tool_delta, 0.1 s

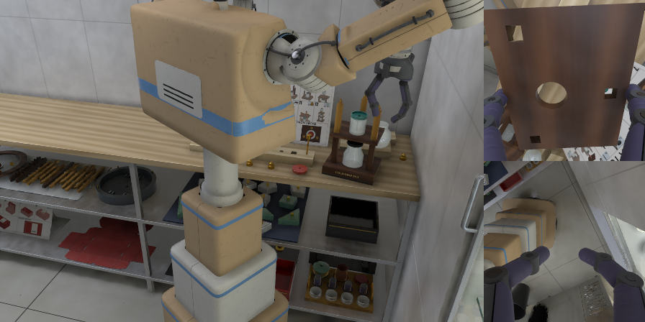R 354 417 970, 0 100 0, 68 0 -73, 33, tips 0 -25 146, 0 24 147. L 4 499 1587, 0 100 0, -25 0 97, 126, tips 0 77 145, 0 -71 147. Base. Camera 838, 0 49 87, 100 0 0

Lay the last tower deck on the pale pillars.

R500502501500500500501t500499500i500500500 L499498499500500500491t500465508i500550503 B499486444
